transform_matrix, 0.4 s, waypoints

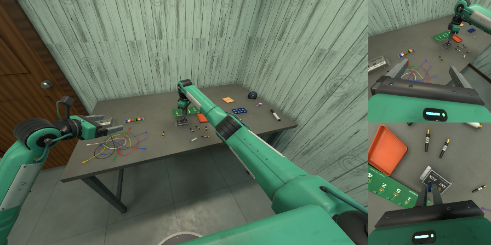R 806 -166 73, 0 0 -100, -77 64 0, 15. L 594 212 244, 69 -53 -49, -64 -76 -8, 110. Camera 139 -17 592, 74 -16 -66, -21 -98 0
right matrix: -0.635 -0.772 0.001 0.806 -0.772 0.635 0.004 -0.166 -0.004 0.002 -1.000 0.073; gripper: 0.015
left matrix: 0.332 -0.641 0.692 0.594 -0.375 -0.763 -0.526 0.212 0.865 -0.084 -0.494 0.244; gripper: 0.110

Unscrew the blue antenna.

right matrix: -0.623 -0.782 0.000 0.805 -0.782 0.623 0.003 -0.166 -0.002 0.002 -1.000 0.073; gripper: 0.007
left matrix: 0.332 -0.641 0.693 0.594 -0.376 -0.763 -0.526 0.212 0.865 -0.086 -0.494 0.244
